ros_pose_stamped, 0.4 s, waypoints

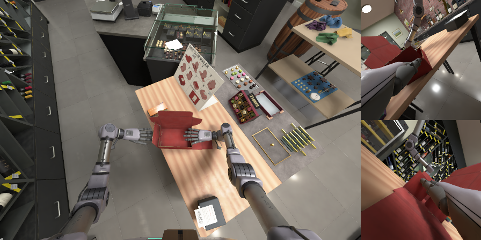R 450 -95 868, 10 64 -76, -7 77 64, 29, tips 55 104 75, 30 142 98, 5 153 102, -20 145 97, -44 122 85. L 426 267 924, 1 -22 -98, -8 97 -22, 28, tips 55 -104 74, 30 -142 99, 5 -153 102, -20 -145 98, -44 -122 85. Base. Head 0 66. Camera 220 0 1729, 41 0 -91, 0 -100 0
right_pose: {position: {x: 0.4502, y: -0.0947, z: 0.8680}, orientation: {x: -0.015, y: 0.938, z: 0.341, w: 0.056}}
right_gripper: {position: 0.0287}
right_thumb: {thumb_x: 0.0553, thumb_y: 0.1039, thumb_z: 0.0747}
right_index: {index_x: 0.0301, index_y: 0.1417, index_z: 0.0984}
right_middle: {middle_x: 0.0050, middle_y: 0.1534, middle_z: 0.1020}
right_ring: {ring_x: -0.0201, ring_y: 0.1449, ring_z: 0.0974}
right_little: {little_x: -0.0443, little_y: 0.1222, little_z: 0.0851}
left_pose: {position: {x: 0.4263, y: 0.2671, z: 0.9239}, orientation: {x: -0.041, y: 0.993, z: -0.110, w: 0.001}}
left_gripper: {position: 0.0282}
left_thumb: {thumb_x: 0.0552, thumb_y: -0.1039, thumb_z: 0.0742}
left_index: {index_x: 0.0301, index_y: -0.1417, index_z: 0.0992}
left_middle: {middle_x: 0.0050, middle_y: -0.1526, middle_z: 0.1022}
left_ring: {ring_x: -0.0201, ring_y: -0.1447, ring_z: 0.0975}
left_little: {little_x: -0.0443, little_y: -0.1221, little_z: 0.0852}
base: {forward: 0.0000, left: 0.0000, turn_left: 0.000}
head: {pan: 0.001, tilt: 1.153}

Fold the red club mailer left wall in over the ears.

right_pose: {position: {x: 0.4427, y: -0.0963, z: 0.8554}, orientation: {x: -0.004, y: 0.944, z: 0.327, w: 0.039}}
right_gripper: {position: 0.0266}
right_thumb: {thumb_x: 0.0539, thumb_y: 0.1048, thumb_z: 0.0751}
right_index: {index_x: 0.0292, index_y: 0.1385, index_z: 0.1017}
right_ring: {ring_x: -0.0202, ring_y: 0.1446, ring_z: 0.0969}
right_little: {little_x: -0.0406, little_y: 0.1069, little_z: 0.0987}
left_pose: {position: {x: 0.4233, y: 0.2672, z: 0.9228}, orientation: {x: -0.041, y: 0.993, z: -0.110, w: 0.001}}
left_gripper: {position: 0.0294}
left_thumb: {thumb_x: 0.0550, thumb_y: -0.1039, thumb_z: 0.0747}
left_index: {index_x: 0.0302, index_y: -0.1433, index_z: 0.0965}
left_middle: {middle_x: 0.0050, middle_y: -0.1539, middle_z: 0.1005}
left_ring: {ring_x: -0.0200, ring_y: -0.1447, ring_z: 0.0975}
left_little: {little_x: -0.0441, little_y: -0.1220, little_z: 0.0848}
base: {forward: -0.0001, left: -0.0002, turn_left: 0.000}
head: {pan: -0.001, tilt: 1.153}
